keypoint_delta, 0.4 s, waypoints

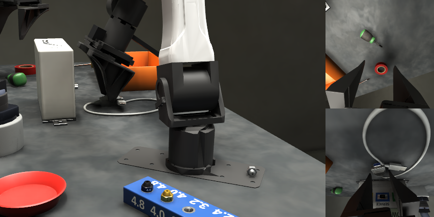R -107 209 827, -45 88 -13, 45 9 -89, 45. L -392 116 1053, 1 100 2, -93 0 36, 75. Camera 234, 1 28 96, 100 -2 0

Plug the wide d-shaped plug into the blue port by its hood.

R504510500498498502499500503
